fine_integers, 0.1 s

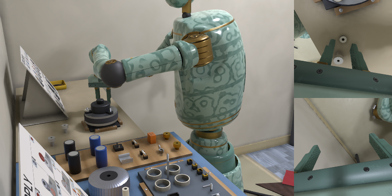R 34 -523 752, -2 -1 -100, 0 100 -1, 110. L 477 59 866, -1 0 -100, 99 -13 -1, 34. Base. Camera 267 1376 1328, 1 -95 -32, -100 0 -3
3445,-52334,75207,17,-31248,182,11000,47720,5868,86578,-23594,-20640,17,3432,0,0,0

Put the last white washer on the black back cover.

3453,-52317,75211,18,-31247,182,11000,47765,5956,85730,-23637,-20601,26,3432,-15,8,3
